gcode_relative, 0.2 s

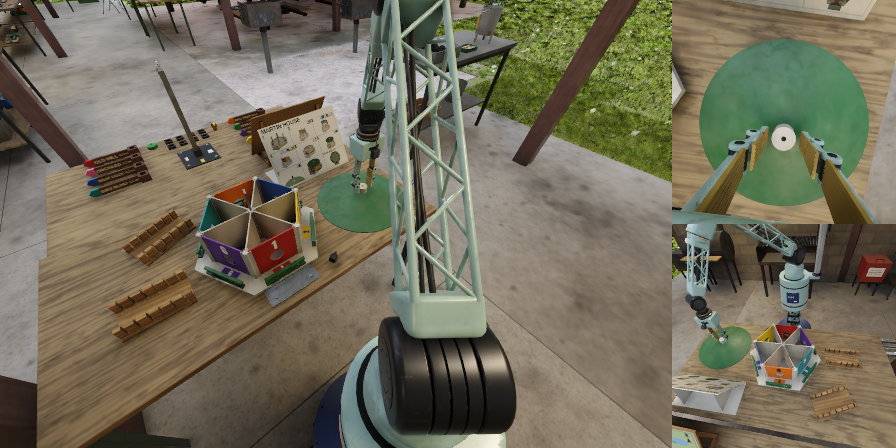R 700 -493 91, 0 0 -100, 1 -100 0, 62. Base. Camera 43 162 848, 53 -40 -74, -61 -80 0

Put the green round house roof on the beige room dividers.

G91 G1 X0.0 Y0.2 Z-6.8
